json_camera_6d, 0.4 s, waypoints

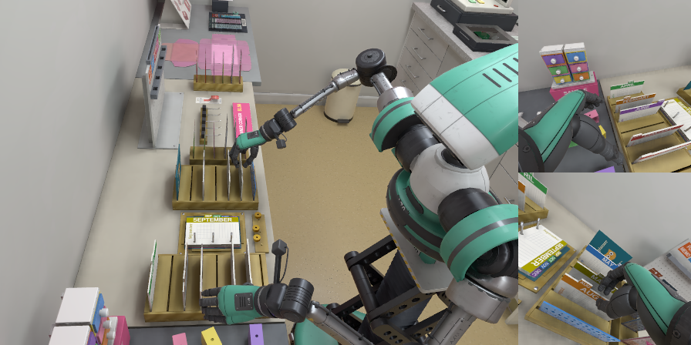R -61 -30 1421, -24 74 63, -97 -13 -21, 12, tips 15 34 125, 23 61 125, 6 61 125, -10 40 66, -21 39 60. L -65 279 940, -17 26 95, 98 -4 18, 96, tips 15 12 123, 21 -106 124, 4 -106 125, -13 -107 122, -28 -104 102. Base. Camera 1001, 9 -75 -65
{"right": {"position": [-0.061, -0.030, 1.421], "rotation": [0.073, 0.659, -0.749, -0.969, -0.130, -0.209], "gripper": 0.012, "thumb": [0.015, 0.034, 0.125], "index": [0.023, 0.061, 0.125], "middle": [0.006, 0.061, 0.125], "ring": [-0.010, 0.040, 0.066], "little": [-0.021, 0.039, 0.060]}, "left": {"position": [-0.065, 0.279, 0.940], "rotation": [-0.082, -0.966, 0.246, 0.982, -0.037, 0.183], "gripper": 0.096, "thumb": [0.015, 0.012, 0.123], "index": [0.021, -0.106, 0.124], "middle": [0.004, -0.106, 0.125], "ring": [-0.013, -0.107, 0.122], "little": [-0.028, -0.104, 0.102]}, "base": [0.000, 0.000, 0.000]}

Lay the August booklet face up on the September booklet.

{"right": {"position": [-0.062, -0.018, 1.432], "rotation": [0.072, 0.659, -0.749, -0.969, -0.131, -0.208], "gripper": 0.000, "thumb": [0.015, 0.042, 0.125], "index": [0.023, 0.054, 0.125], "middle": [0.006, 0.053, 0.125], "ring": [-0.010, 0.040, 0.065], "little": [-0.021, 0.039, 0.060]}, "left": {"position": [-0.065, 0.278, 0.940], "rotation": [-0.082, -0.966, 0.246, 0.982, -0.037, 0.183], "gripper": 0.096, "thumb": [0.015, 0.012, 0.123], "index": [0.021, -0.106, 0.124], "middle": [0.004, -0.106, 0.125], "ring": [-0.013, -0.107, 0.122], "little": [-0.028, -0.104, 0.102]}, "base": [0.000, 0.000, 0.000]}
